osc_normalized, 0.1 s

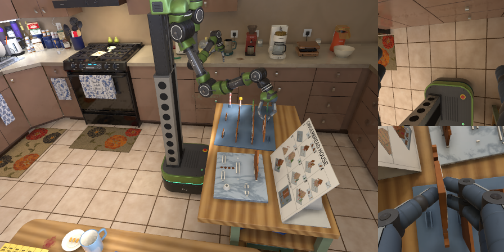R 574 -532 205, -10 -50 -86, -99 10 5, 2, tips 0 -10 145, 12 10 146, -12 10 147. L 230 545 158, -28 35 -89, 93 -13 -35, 126, tips 0 75 145, 12 -74 147, -12 -74 147. Base. Camera 388 -1669 942, -17 80 -57, 98 17 -6

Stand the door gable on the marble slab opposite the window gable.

[-0.084, -0.112, 0.030, 0.004, 0.004, 0.001, 1.00, 0.000, 0.000, 0.000, 0.000, 0.000, 0.000, 0.000, 0.000, 0.000, 0.000, 0.000, 0.000, 0.000, 0.000, 0.000, -1.00, 0.000, 0.000, 0.000, 0.000, 0.000, 0.000, 0.000, 0.000, 0.000, 0.000, 0.000, 0.000]
